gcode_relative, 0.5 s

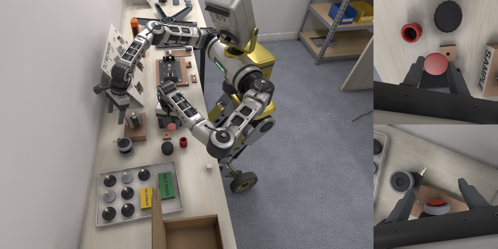R 610 -12 139, 36 11 -93, 31 -95 1, 80. L 392 100 89, -1 0 -100, 82 -58 -1, 42. Base. Camera 575 766 893, -23 -61 -76, -92 38 -3

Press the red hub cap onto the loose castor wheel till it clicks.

T1 G91 G1 X1.0 Y-51.9 Z24.6
T2 G91 G1 X130.5 Y-13.2 Z12.4 A0.0 B0.0 C0.0 S32.5
